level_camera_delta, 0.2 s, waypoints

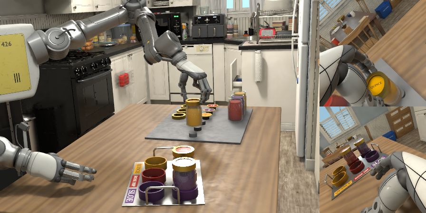R -249 439 1018, 67 47 58, 65 0 -76, 76, tips 11 5 133, 25 97 135, 7 97 135, -11 44 71. L 108 338 1373, 0 100 0, -86 0 51, 52, tips 13 -14 134, 26 -82 135, 7 -82 135, -11 -46 60. Base. Camera 484, -1 25 97, 100 6 0

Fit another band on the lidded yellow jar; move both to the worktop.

R500500500500500500499t500500500i501500500m500501500r500500500 L450502463500499500485t501466492i498516497m499516496r500501500 B500500500
